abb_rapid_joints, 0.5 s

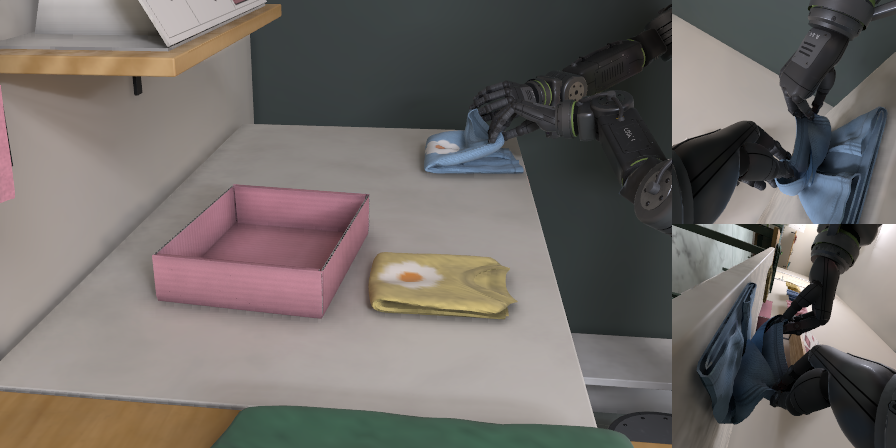R joints 30 59 -62 109 55 12 -59, 525 -143 73, 91 22 -36, -8 93 37, 0, tips 13 32 105, 18 44 106, 5 45 107, -11 39 102, -23 40 91. L joints 23 14 -69 110 -47 -69 56, 477 -52 60, 71 4 -70, -67 31 -67, 0, tips 11 -39 105, 19 -44 106, 1 -42 106, -11 -38 102, -23 -40 92. Torso joints 693. Base. Camera 342 1315 429, 28 -89 -37, -95 -30 -1
T_ROB_R: MoveAbsJ [29.7,59.3,-62.2,109.0,54.6,11.7,-59.5], vmax, fine, tool0;
T_ROB_R: g_MoveTo 0.0;
T_ROB_R: Set_thumb [13.3,32.1,105.2];
T_ROB_R: Set_index [18.1,44.0,106.1];
T_ROB_R: Set_middle [5.3,44.8,106.8];
T_ROB_R: Set_ring [-10.5,38.6,102.3];
T_ROB_R: Set_little [-23.2,39.8,91.2];
T_ROB_L: MoveAbsJ [22.9,14.2,-69.4,110.3,-47.4,-68.9,56.5], vmax, fine, tool0;
T_ROB_L: g_MoveTo 0.0;
T_ROB_L: Set_thumb [10.9,-38.8,104.6];
T_ROB_L: Set_index [19.5,-44.5,106.3];
T_ROB_L: Set_middle [1.5,-42.0,105.8];
T_ROB_L: Set_ring [-10.9,-38.3,101.7];
T_ROB_L: Set_little [-23.0,-40.1,92.0];
Set_torso [693.4];
Set_base [0.0,0.0,0.0];

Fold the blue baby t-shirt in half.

T_ROB_R: MoveAbsJ [27.4,61.3,-59.9,111.8,55.8,11.3,-60.6], vmax, fine, tool0;
T_ROB_R: Set_thumb [18.9,72.2,79.6];
T_ROB_R: Set_index [15.1,19.5,92.6];
T_ROB_R: Set_middle [4.3,31.6,98.8];
T_ROB_R: Set_ring [-10.5,38.3,102.1];
T_ROB_R: Set_little [-23.1,40.3,91.7];
T_ROB_L: MoveAbsJ [20.7,13.0,-67.5,113.4,-47.8,-69.5,52.2], vmax, fine, tool0;
T_ROB_L: Set_thumb [19.0,-77.9,79.6];
T_ROB_L: Set_index [14.2,-18.2,91.4];
T_ROB_L: Set_middle [4.9,-29.8,98.9];
T_ROB_L: Set_ring [-10.9,-38.2,101.7];
T_ROB_L: Set_little [-23.0,-40.8,91.9];
Set_base [0.1,0.1,0.0];
